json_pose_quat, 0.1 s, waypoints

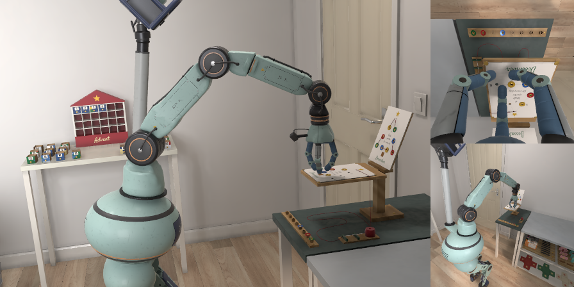R 557 -82 1018, 0 0 -100, 35 94 0, 27, tips 0 -21 146, 19 11 146, -18 11 146. Base. Camera 228 -1695 1517, -1 97 -24, 100 -1 -7
{"arm": {"position": [0.557, -0.082, 1.018], "rotation": [0.002, -0.179, -0.984, 0.000], "gripper": 0.027, "thumb": [0.000, -0.021, 0.146], "index": [0.019, 0.011, 0.146], "middle": [-0.018, 0.011, 0.146]}, "base": [0.000, 0.000, 0.000]}

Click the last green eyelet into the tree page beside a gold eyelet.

{"arm": {"position": [0.486, -0.151, 1.008], "rotation": [0.004, -0.175, -0.985, 0.000], "thumb": [0.000, -0.022, 0.146], "index": [0.019, 0.010, 0.146], "middle": [-0.018, 0.010, 0.146]}, "base": [-0.001, 0.000, 0.000]}
